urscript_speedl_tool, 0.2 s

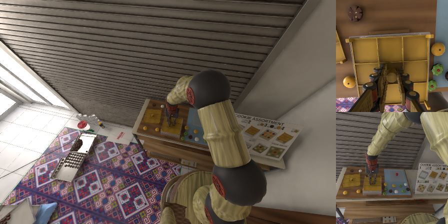R 24 840 466, 1 100 -3, 97 -2 -25, 18. Base. Camera 945, -1 83 56, 100 1 0

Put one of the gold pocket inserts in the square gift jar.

speedl(in_tool([-0.003, 0.002, 0.062, 0.05, 0.04, 0.00]), a=5)
rq_move(237)
set_base([0.000, 0.000, 0.00])
